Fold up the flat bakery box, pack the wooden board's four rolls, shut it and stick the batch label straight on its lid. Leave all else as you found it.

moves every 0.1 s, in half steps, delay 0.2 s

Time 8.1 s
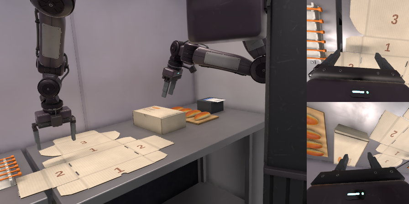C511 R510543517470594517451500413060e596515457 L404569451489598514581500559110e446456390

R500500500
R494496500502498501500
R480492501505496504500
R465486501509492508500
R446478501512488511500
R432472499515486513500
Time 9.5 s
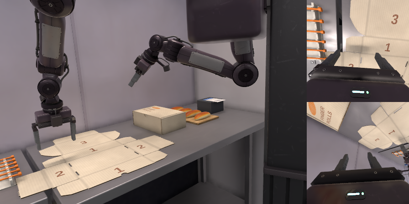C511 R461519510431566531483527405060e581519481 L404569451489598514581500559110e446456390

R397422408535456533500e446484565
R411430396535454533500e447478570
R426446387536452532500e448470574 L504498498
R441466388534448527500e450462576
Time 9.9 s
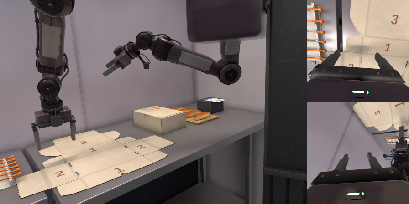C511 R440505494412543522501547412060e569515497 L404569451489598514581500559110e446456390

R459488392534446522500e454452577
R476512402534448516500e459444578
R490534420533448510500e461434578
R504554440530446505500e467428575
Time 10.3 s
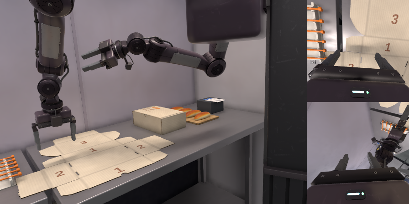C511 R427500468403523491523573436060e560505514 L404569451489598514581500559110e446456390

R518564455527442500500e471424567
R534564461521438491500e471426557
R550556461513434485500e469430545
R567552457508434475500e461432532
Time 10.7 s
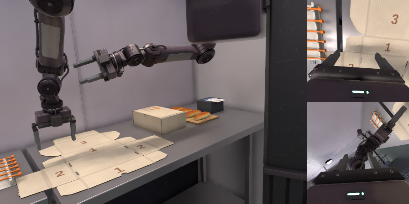C511 R429511458412526461541583462060e554490528 L404569451489598514581500559110e446456390

R572554451509440465500e447436518
R569558446517450462500e429438502
R560564446527460466500e418440487
R553570461538468472500e416440477
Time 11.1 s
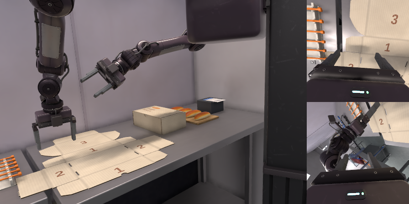C511 R442524449445545430568573493060e544476533 L404569451489598514581500559110e446456390

R547570485545474476500e419436472
R541566514548480478500e424430468
R532556539550484482500e438432467
R526548562550486485500e444436464
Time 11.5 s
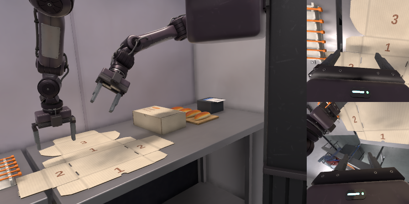C511 R453539443473574438579553529060e527462528 L404569451490598514581500559110e446456390

R519536575549490490500e454434465
R511524584548494491500e458442463
R505512589545496494500e466444465 L503496500500500500500
R500504588541498496500e472450465
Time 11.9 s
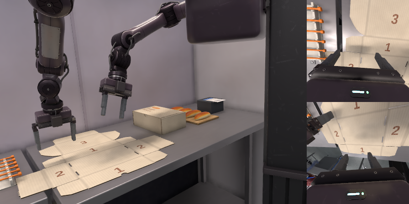C511 R457549457486594468580530552060e517448521 L404569451489598514581500559110e446456390

R496494584537500497500e476454466
R497490577534500498500e482464471
R496486568530500499500e485470474
R497484556523502501500e489478480
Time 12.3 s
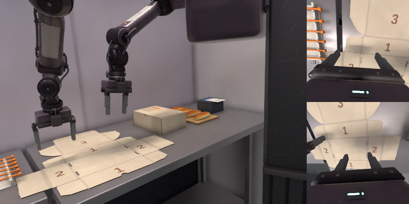C511 R457550476490599497581510558060e513438515 L404569451490598514581500559110e446456389

R498486538516502500500e492486485
R499490526510500501500e495492490
R502496513506500500500
hold
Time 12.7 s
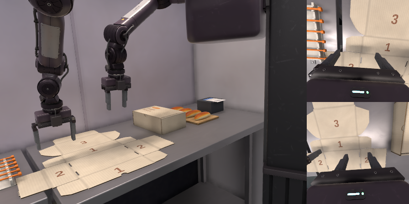C511 R456547487490599513581501559060e512433513 L404569451490598514581500559110e446456390

hold
hold
hold
hold
hold
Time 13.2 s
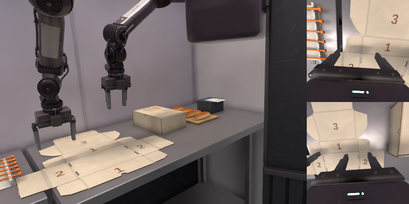C511 R456547488490598514581500559060e511433512 L404569451490598514581500559110e446456390

hold
R504534501 L504512501500500500460
R506570502e493568502 L506528502500500500460
R507584504 L507534504500500500460
R506582505e506596508 L503530505e514540517
R507582504e507592501 L505532504500502500462
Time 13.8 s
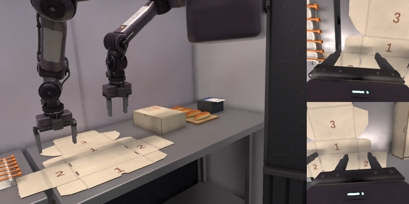C511 R456561488490599514581500559060e510444512 L404575452490598514581500559090e447460392

R512584505e506580490 L507532501
R506582502500502503500e504574483 L509530502
R507578501e504566477 L507530501
R504556501e501548480 L504526501
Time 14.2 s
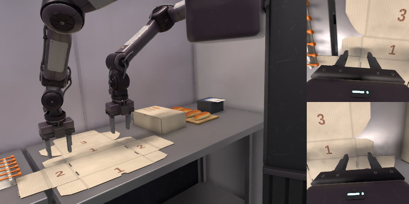C511 R457580489490599514582500558060e512462511 L405583452490599514581500558059e449466395

R502530501e503530487 L503520500
R503516500e504524493 L504514498
R505506497e504518495 L505508497
R519506485 L520508483
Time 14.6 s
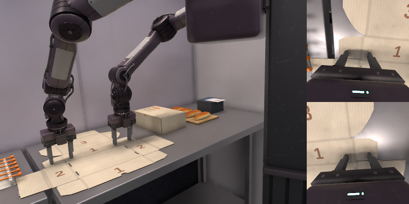C511 R457587489490598514582500558060e513469509 L405587453490598514581500558059e452471398

R532506472498498499500 L535508469
R541506465 L544508462498498499500
R546506463 L549508455
R549506465 L551508460498498499500
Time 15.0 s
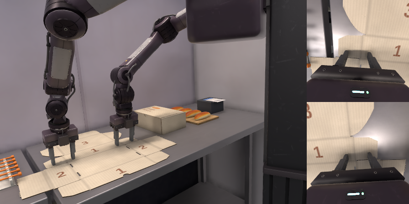C511 R463586485489598515581500559060e514470511 L411586448489598515581500559059e449468390

R551506475498498499500 L554508468
R553506488 L557508480
R557506499 L560508492497498497500
R557506510498498499500 L561508503
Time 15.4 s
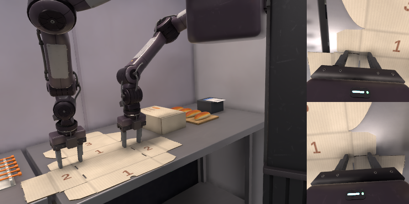C511 R471586480489598515580500559061e517470514 L419586443489598515580500559059e446466381

R557508520 L561508516
R556508527 L561508521498500499500
R556508533 L557508526
R555508534 L556508527
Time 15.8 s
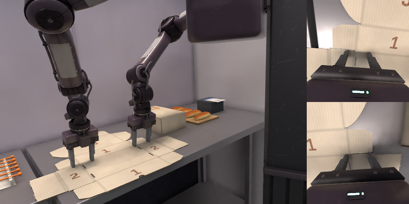C511 R481586483489598514580500560060e522470520 L430586445489598514580500560059e447466381

R549506532500498500500 L554506526498498499500
R531506522 L538506517
R517504514
R517484514e523498520
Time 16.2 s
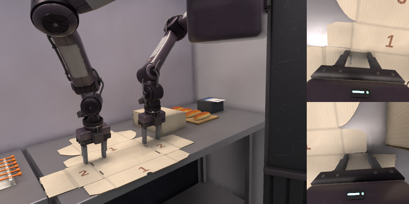C511 R490586488489598514579500561060e527468526 L439587450489598514579500561059e447468384

R525464520
R539468531
R555486543
R563496547e571494540
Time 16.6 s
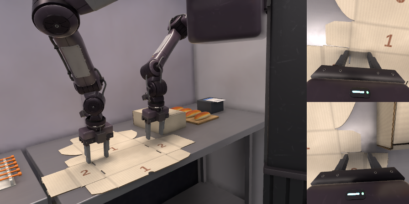C511 R495582492489598514579500561060e534465532 L439587450490599513579500561059e447468384

R561498548e578496539
R561498548e577494533
R558498543e580498527
R536498526e552502513
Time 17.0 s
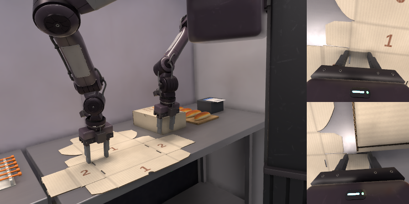C511 R509581503489598514579500561060e551463541 L439587450489599513579500561059e447468384

hold
R501500498
hold
R498500496500500500460 L501506498500500500485
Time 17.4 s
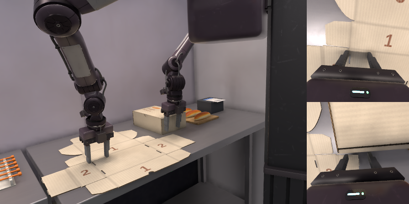C511 R513581506489598514579500561060e558463543 L440587450490599513579500561059e447468385

R484500488500502500460 L494498500
R469502478502502501460 L487490502502502501500
R461502471503502500500 L480482504502502501500
R461500471504502501500 L482480503
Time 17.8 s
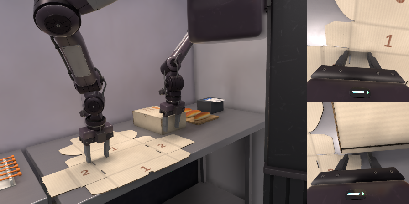C511 R510581504489598514580500560060e554465541 L438586451489598514580500561054e447467385

R460500473503502503460 L475488505500502500500
R466502475503502503468 L468496509
R471504488503502503500 L464500514500502500500
R474506499503502503500 L465504512500504500500
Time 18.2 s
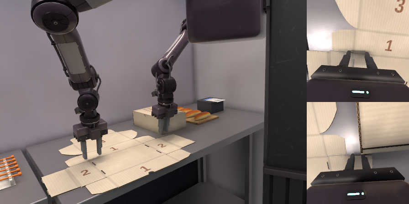C511 R501582499488598517581500559020e545469537 L432584452490599514580500560044e447466386

R479508509503500503500 L481512507
R485512514505500504500 L496520502
R495518509 L503518497
R500522500 L503508497
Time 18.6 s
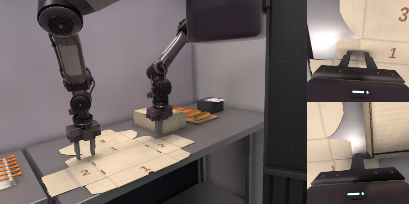C511 R496584500486597519581500558000e542470535 L427587455490599514581500558044e449468390

R491516489
R479504484
R481500486
R488498492
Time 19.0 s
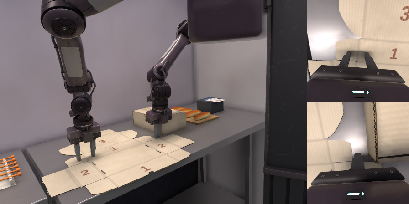C511 R494587499486597520581499558000e540472533 L427587455490598514581500558044e449469390

R494494495 L503508497
R494488495e493492499
R492476493e495484503
R489466491
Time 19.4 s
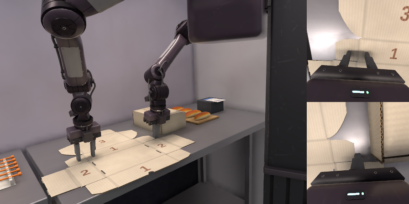C511 R493586499487597520581499558000e539472533 L427587455490599514581500558044e449469390

R485456487
R477450480
R467450474
R457456468
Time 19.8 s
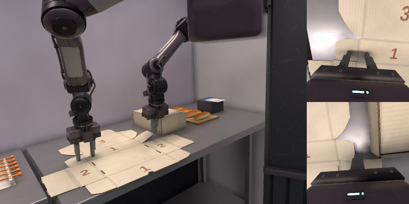C511 R491578497487597520581499558000e538469533 L427587455490599514581500558044e449469390

R448472460
R443490456
R445504457
R448512460
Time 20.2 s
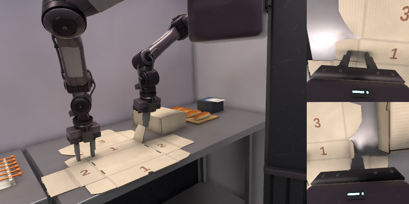C511 R479572489486597520581500558000e530468528 L427587455490599514581500558044e449469390

R455524463
R459534467
R469544475e471520457
R480546483 L500506494
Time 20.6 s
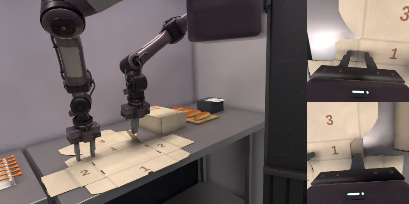C511 R470577482486597520581500558000e521473518 L427587455490599514581500558044e449468390

R489542491 L479490479
R495534496 L452474458e488474477
R500520500 L434476448
L430494447
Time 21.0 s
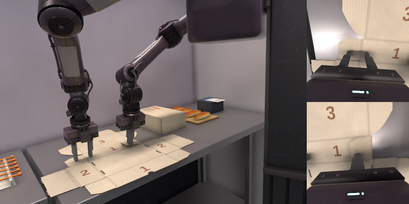C511 R467585480486597520581500558000e518476512 L422584450490599514581500558044e447466387

L424506444
L427508450
L457516470
L490522494
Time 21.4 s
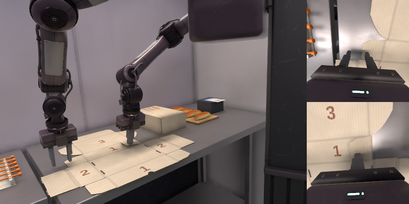C511 R467585480486597520581500558000e518476512 L404584438490599514581500558044e447466384

L513516509
L522504517
L518498513
L510496506
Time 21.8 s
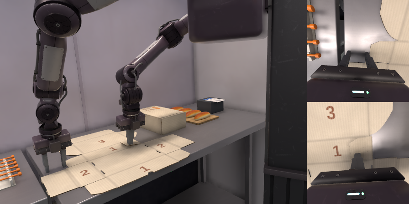C511 R467585480486597520581500559000e518476512 L406587439489599513581501558043e448468385

L510494506
L510490506
L512478508
L515468510
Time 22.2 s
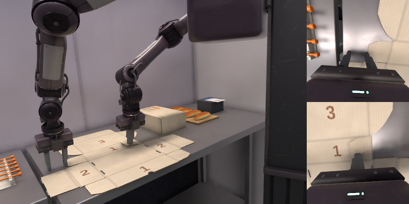C511 R467585480486597520581499559000e518476512 L406586439489598513581501559043e447467384

L521458516
L527452521
L537454527
L545462534
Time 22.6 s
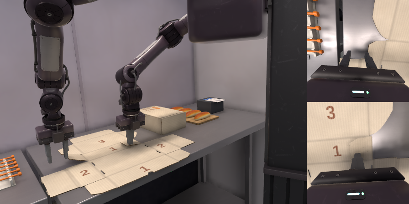C511 R467585480486597520581499559000e518476512 L409577441489598513581501558043e445461381

L554476539
L558492543
L557504541
L554514539
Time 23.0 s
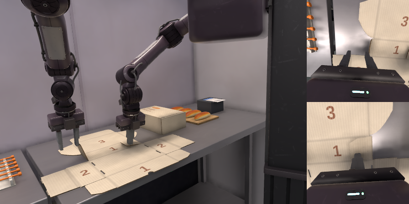C511 R467585480486597520581500559000e518476512 L420571449490598514581500558044e445458382

L548526536e509518535
L542538531e513524537
L533546523e515530532
R503512500 L522548517e516532527
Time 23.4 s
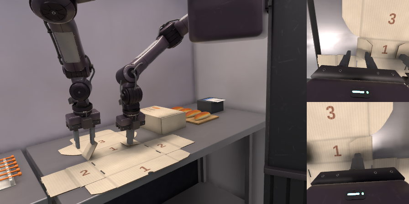C511 R467585480486597520581500559000e518476512 L430577456490599514581500558044e447462389

R512480508 L512544508
R524444515 L506534502
R540432527 L503516500
R556448533498500499500 L500510497
